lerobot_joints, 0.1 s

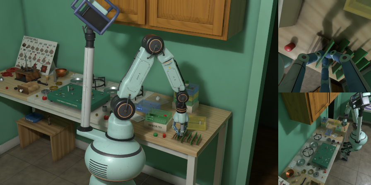R joints 43 15 135 17 23 25, 223 -234 31, 0 -1 -100, 12 -99 1, 1, tips 0 -9 147, 6 5 145, -6 5 145. Torso joints 212. Base. Camera -1469 -986 1116, 78 48 -41, 52 -85 0
{"j1.pos": 42.9, "j2.pos": 15.2, "j3.pos": 134.7, "j4.pos": 17.3, "j5.pos": 23.1, "j6.pos": 24.8, "grip.pos": 1, "thumb_x.pos": 0.0, "thumb_y.pos": -9.2, "thumb_z.pos": 146.8, "index_x.pos": 5.8, "index_y.pos": 5.3, "index_z.pos": 145.5, "middle_x.pos": -6.3, "middle_y.pos": 5.3, "middle_z.pos": 145.5, "t1.pos": 212.0, "forward.pos": 0.0, "left.pos": 0.0, "turn_left.pos": 0.0}

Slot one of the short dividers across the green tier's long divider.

{"j1.pos": 43.1, "j2.pos": 14.1, "j3.pos": 134.5, "j4.pos": 16.5, "j5.pos": 24.3, "j6.pos": 25.5, "grip.pos": 0, "thumb_x.pos": 0.0, "thumb_y.pos": 5.5, "thumb_z.pos": 138.6, "index_x.pos": -6.6, "index_y.pos": -4.4, "index_z.pos": 137.0, "middle_x.pos": 5.7, "middle_y.pos": -5.7, "middle_z.pos": 136.5, "t1.pos": 212.0, "forward.pos": 0.0, "left.pos": 0.0, "turn_left.pos": 0.0}
